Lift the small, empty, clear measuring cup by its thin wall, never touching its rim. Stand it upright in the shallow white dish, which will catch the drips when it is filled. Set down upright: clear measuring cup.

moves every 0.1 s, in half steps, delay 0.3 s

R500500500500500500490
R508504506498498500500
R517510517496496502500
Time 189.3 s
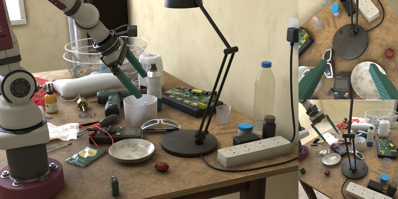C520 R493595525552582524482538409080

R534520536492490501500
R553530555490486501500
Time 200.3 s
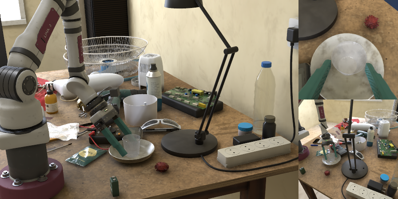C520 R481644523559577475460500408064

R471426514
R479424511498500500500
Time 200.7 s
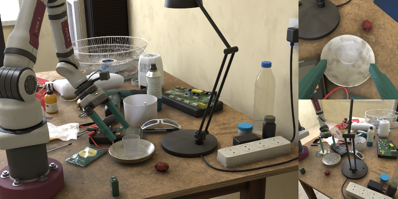C520 R474630527559577475461501408080

R498474500
R500488500
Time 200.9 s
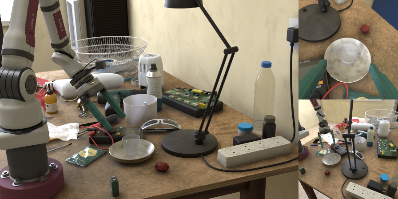C520 R472623528559577475461501408080

hold
hold
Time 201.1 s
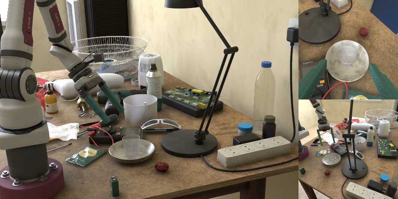C520 R472618528559577475461500408080

hold
hold
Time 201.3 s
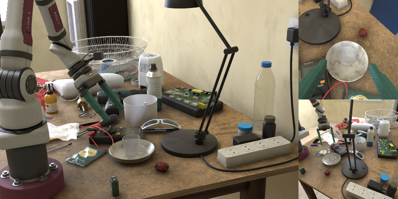C520 R472618528559577475461500408080

hold
hold
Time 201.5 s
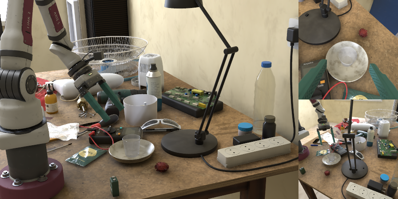C520 R472618528559576475461500408080

hold
hold
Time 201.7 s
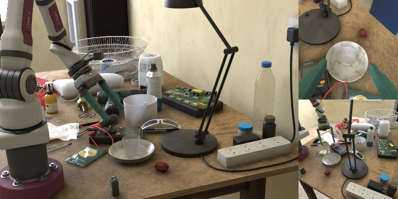C520 R472618528559576475461500408080

hold
hold
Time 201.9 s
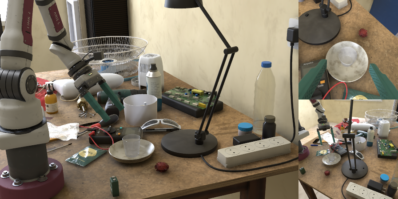C520 R472618528559576475461500408080

hold
hold
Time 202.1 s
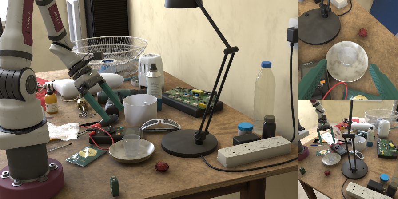C520 R472618528559576475461500408080

done
